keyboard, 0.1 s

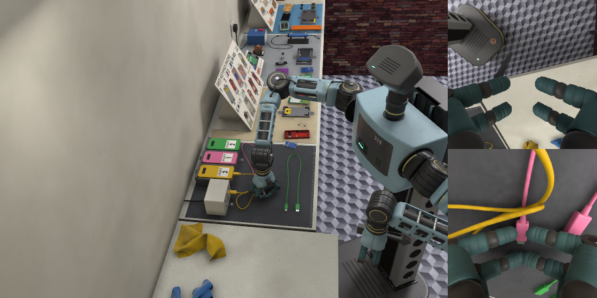R 29 1329 1182, 3 100 -6, 89 0 46, 8, tips 19 -12 107, 19 11 107, -19 5 110, -19 -5 110. L 316 1120 734, -1 100 0, -44 0 -90, 26, tips 19 21 109, 19 -21 109, -19 -21 109, -19 21 109. Base. Camera 1321, -7 66 75, 99 11 0

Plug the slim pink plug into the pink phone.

R> d2 r2 s4 x8 L> x1
